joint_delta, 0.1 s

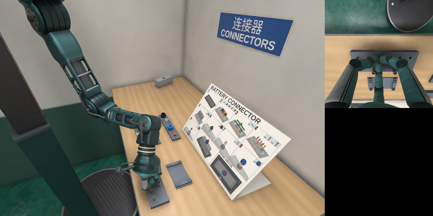R joints 76 18 82 -37 -83 -113, 120 -430 840, 0 0 -100, 80 60 0, 3, tips 0 -9 152, 9 5 152, -8 5 152. Torso joints 745. Base. Camera -83 -735 1432, 56 60 -56, 72 -69 -2

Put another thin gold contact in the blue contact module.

R500500510501492494497t500507496i490494494m511493493 B500500500
